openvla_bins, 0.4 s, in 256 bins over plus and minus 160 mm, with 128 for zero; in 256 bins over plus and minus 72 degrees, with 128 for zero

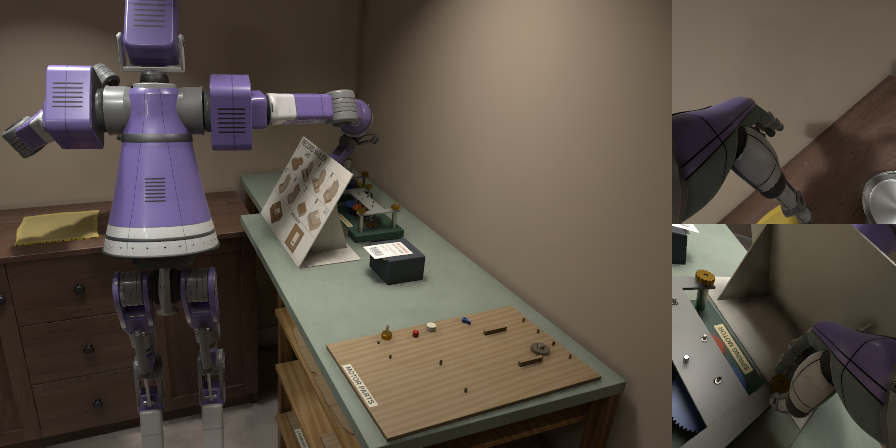R 6 -125 1856, -4 92 39, -66 27 -70, 24, tips 15 28 124, 24 67 125, 6 67 125, -10 40 64. L -724 -311 1865, -4 92 39, 19 39 -90, 96, tips 15 12 123, 21 -106 124, 4 -106 125, -13 -107 122. Base. Camera 725, 4 -92 -39

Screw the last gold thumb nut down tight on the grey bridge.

128 128 128 126 176 148 9 129 139 125 127 121 127 128 122 126 128 128 124 128 128 128 128 128 128 255 128 128 128 128 128 128 128 128 128 128 128 128 128 128 128
